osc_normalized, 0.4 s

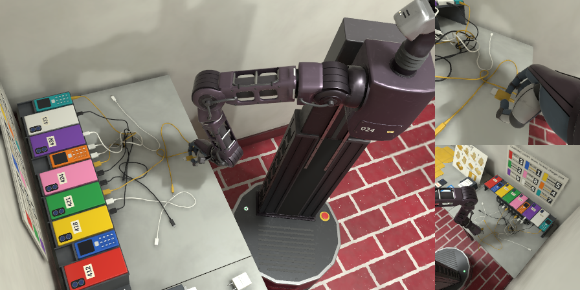R 45 -483 62, 15 -38 -91, -93 -36 0, 6, tips 15 26 90, 15 50 92, 5 38 53, -8 36 48, -18 35 43. Base. Camera 853 -526 1450, -53 8 -84, -5 99 12

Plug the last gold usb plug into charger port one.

[-0.016, -0.002, -0.006, -0.013, -0.005, -0.082, 1.00, 0.000, 0.000, 0.000, 0.000, 0.000, 0.000, 0.000, 0.000, 0.000, 0.000, 0.000, 0.000, 0.000, 0.000, 0.000, 0.000, 0.000, 0.000]
